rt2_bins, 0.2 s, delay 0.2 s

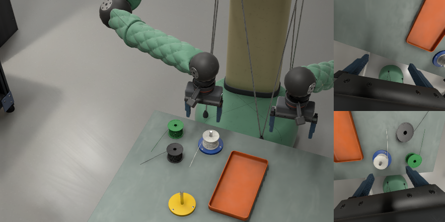R 802 -59 125, -1 0 -100, 0 -100 0, 88. L 799 221 118, 0 0 -100, 0 -100 0, 110. Camera 2031 198 1414, -67 -21 -71, -26 96 -3

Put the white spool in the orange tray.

0 129 130 126 128 128 128 51 128 128 128 128 128 128 0
